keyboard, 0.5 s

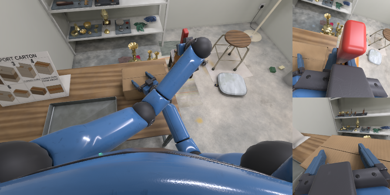R -37 665 489, -60 20 78, 79 0 61, 94. L 183 487 546, -5 67 74, 99 -8 14, 26. Base. Head 0 62. Camera 806, 0 88 47, 100 0 0

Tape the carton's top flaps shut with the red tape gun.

R> f6 L> a3 f63 s1 k1 j3 x26
